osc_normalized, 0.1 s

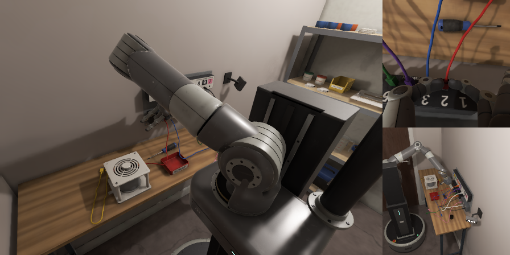R -117 -673 988, 0 -42 -91, 100 3 -2, 8, tips 0 -17 157, 30 126 156, 0 14 161, -30 126 156. Base. Camera 359 144 1562, -54 -64 -55, -79 61 7

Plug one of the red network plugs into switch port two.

[-0.003, -0.018, -0.002, 0.007, 0.019, 0.003, 1.00, 0.000, 0.000, 0.000, 0.000, 0.000, 0.000, 0.000, 0.000, 0.000, 0.000, 0.005, -0.007, 0.000, 0.000, 0.000]
